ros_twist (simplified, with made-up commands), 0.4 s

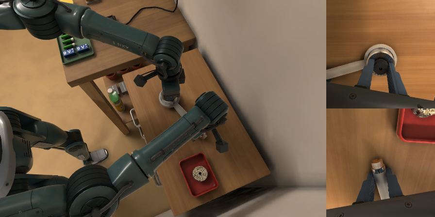R 621 -177 15, 0 3 -100, -96 -27 -1, 23. L 579 -28 53, -1 1 -100, 25 97 0, 27. Base. Camera 472 -304 636, 11 37 -92, 92 -38 -5

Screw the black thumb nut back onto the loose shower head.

right_twist: {linear: {x: 0.000, y: 0.000, z: 0.000}, angular: {x: 0.00, y: 0.00, z: 0.00}}
right_gripper: {position: 0.000}
left_twist: {linear: {x: 0.000, y: 0.000, z: -0.003}, angular: {x: -0.01, y: -0.01, z: -2.03}}
left_gripper: {position: 0.000}
cmd_vel: {linear: {x: 0.000, y: 0.000}, angular: {z: 0.000}}
